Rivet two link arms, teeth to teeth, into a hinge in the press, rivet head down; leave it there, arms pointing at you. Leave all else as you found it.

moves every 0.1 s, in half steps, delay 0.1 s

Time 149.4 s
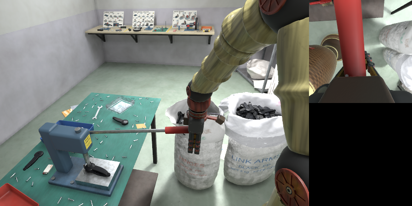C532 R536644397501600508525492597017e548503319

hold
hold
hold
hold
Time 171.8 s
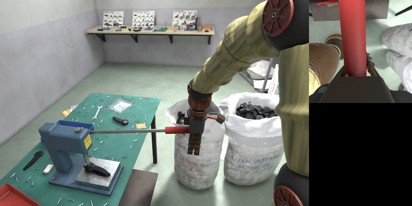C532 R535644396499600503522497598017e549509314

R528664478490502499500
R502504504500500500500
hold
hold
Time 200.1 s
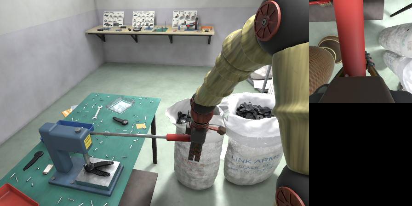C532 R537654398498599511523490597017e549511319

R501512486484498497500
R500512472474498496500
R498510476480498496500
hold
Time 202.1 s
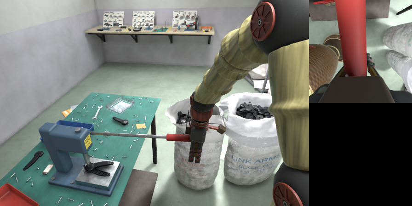C532 R537654396498600504523496597017e549512321

hold
R502512500496500500500
R504530500
R511618489490500499500
R518696479486500495500
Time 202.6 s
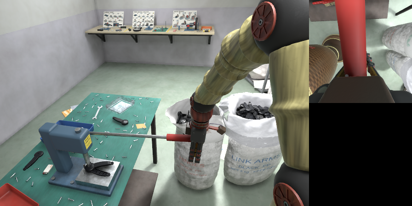C532 R537655396497600505523495597017e549512321

R502510504500500500500
hold
hold
hold
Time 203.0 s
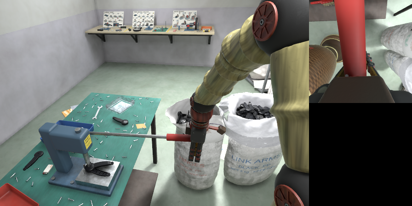C532 R537655396498600508523493597017e549511320

hold
R511614487488500499500
R518702475480500496500
R502506504500500500500
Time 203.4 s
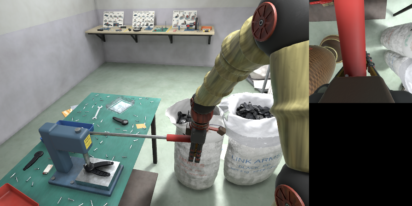C532 R537655397498600508523493597017e549512321

hold
hold
hold
hold
R511608487488500499500
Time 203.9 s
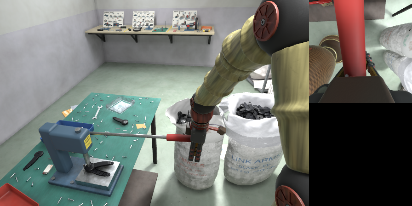C532 R537655397498600509523491597017e549511319

R518700473478498496500
R502504504500500500500
hold
hold
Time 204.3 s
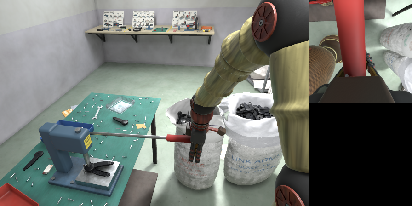C532 R537655397498599510523491597017e549511319

hold
R502512502
R502518500496500500500
R509590489488500499500
R516686475478498496500
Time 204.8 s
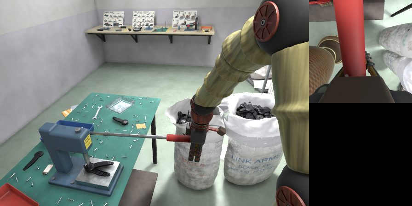C532 R537656397498599511523490597017e549511319

R502506504500500500500
hold
hold
hold
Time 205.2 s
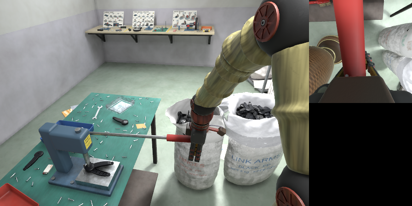C532 R537655398498599512523489597017e549511319

hold
R499512484484500499500
R498510470472498496500
R498510474478498496500
hold
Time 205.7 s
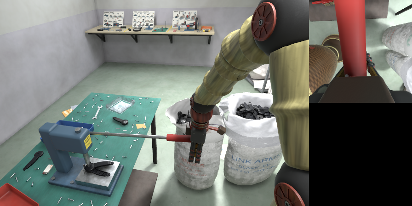C532 R537655395498600503523498597017e548512321

R498508494496500496500
hold
hold
R507620491499500492500
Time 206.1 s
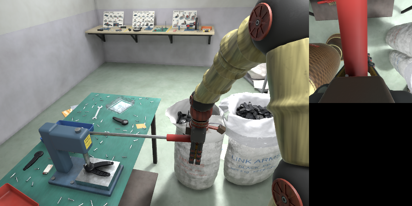C532 R537655394498600499523502597017e548512322

R513696487501500490500
R500506502500500500500
hold
hold
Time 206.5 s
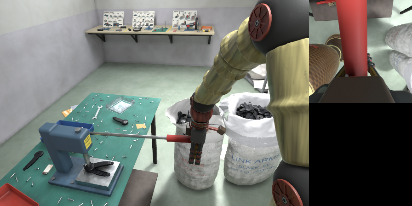C532 R536656395496600501523500597017e549512322

hold
hold
R511622491494500494500
R519698483491500491500
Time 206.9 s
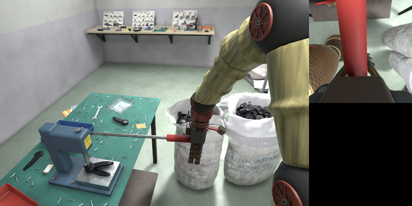C532 R537656395497600502523499597017e549512322

R502506502500500500500
hold
hold
hold
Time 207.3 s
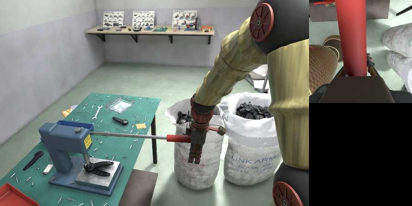C532 R537656396497600504523497597017e549512322

hold
R511616491492500497500
R517700481487500493500
R502506502500500500500
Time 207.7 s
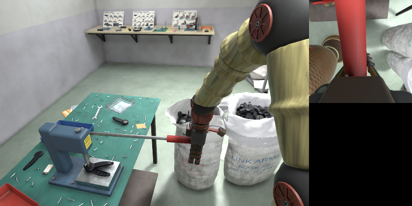C532 R537656396497600505523496597017e549512323

hold
R502512502498500500500
hold
hold
R509604489490500497500
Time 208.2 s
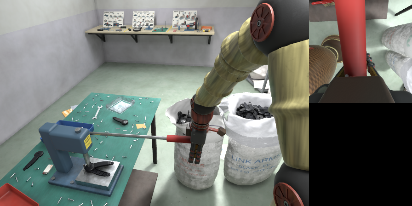C532 R537656396497600506523495597017e549512321

R514666479483500493500
R502504504500500500500
hold
hold
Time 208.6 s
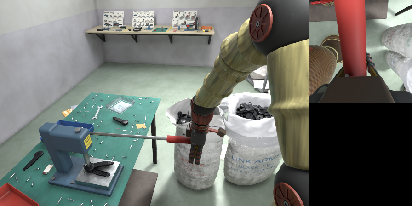C532 R537657396497600507523494597017e549512321

hold
hold
R509604487488500497500
R512666473479500494500
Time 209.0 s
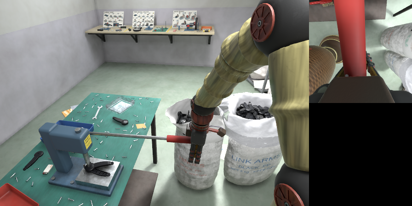C532 R537658397497600508523493597017e549512321

R502504504500500500500
hold
hold
hold
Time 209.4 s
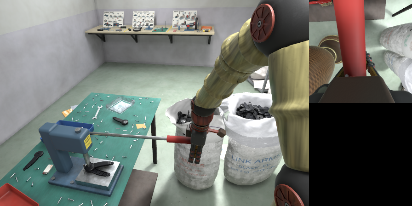C532 R537657397497599510523491597017e549512321

hold
R509604485486500497500
R512668471476498496500
R502504504500500500500
hold
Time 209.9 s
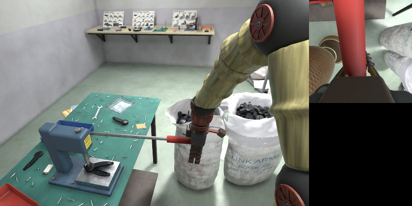C532 R537658397497600509523492597017e548513322

hold
hold
hold
R507604483484500497500
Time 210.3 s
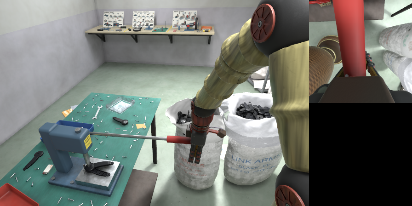C532 R537657397497599511523490597017e549512321

R510666469473498494500
R502506504500500500500
hold
hold
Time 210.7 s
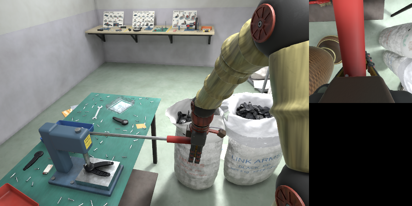C532 R537657398497599512524489597017e549512321

hold
hold
R501512484484498497500
R500512470471498494500
R498512476477498494500
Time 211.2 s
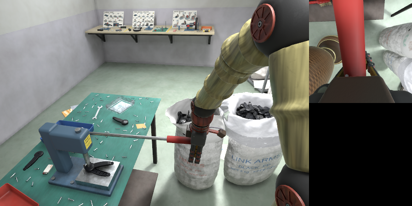C532 R537658397498600508523492597017e549512321

hold
hold
hold
R501602492
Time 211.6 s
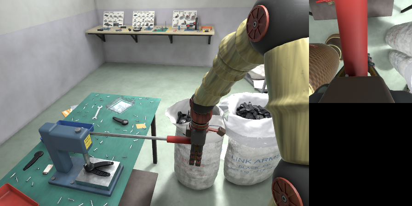C532 R537658394498600500523501597017e548513324

R505666488497498492500
R500506502498500498500
R500508504
hold
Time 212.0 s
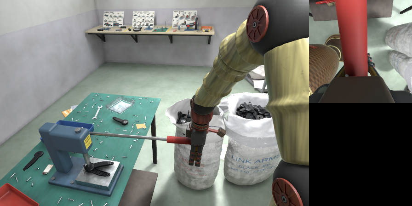C532 R537658395497600501523500597017e548513324

hold
hold
R507606491494498494500
R511668485491498493500
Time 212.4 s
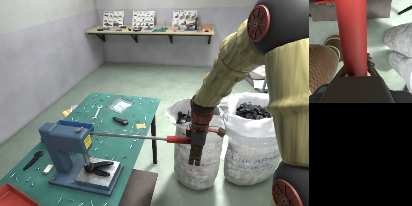C532 R537658395497600502523498597017e548513323

R502508504498500500500
hold
hold
hold
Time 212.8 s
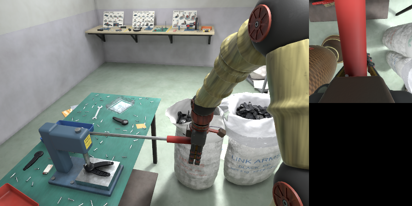C532 R537658396496600505523496597017e549513323

R502514500
hold
R501502492490500497500
R499488484485498493500
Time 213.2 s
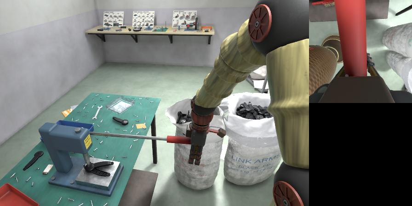C532 R537658396497600505523496597017e549512323

R497474486487498493500
R493460492
R492448497
R490438499
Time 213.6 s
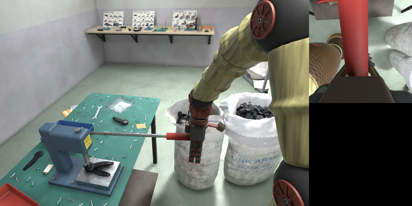C532 R536652394499600499523502597017e548511320

R492426501497500490500
R494414500497500484500
R496400506500498474500
R499390510501498464500
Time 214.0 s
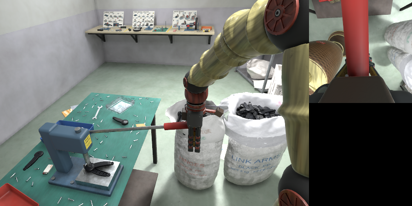C532 R535635394505600498523501597017e549508312

R496382520511496457500
R492380531520492452500
R483378537526488452500
R471378540526486452500
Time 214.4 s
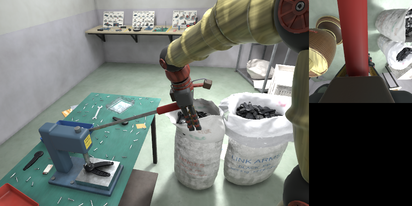C532 R534611399534594509517484597017e547505305

R459380541526484452500
R451382542526482452500
R443386544525478454500
R437388545523476458500
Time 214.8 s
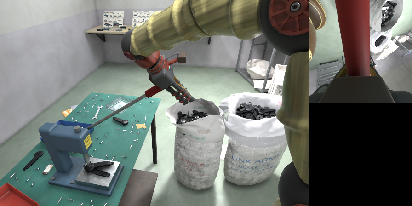C532 R525586407559574531496464593017e543505304

R429392544523476460500
R419398544523474462500
R411404545523472464500
R407410545521470466500
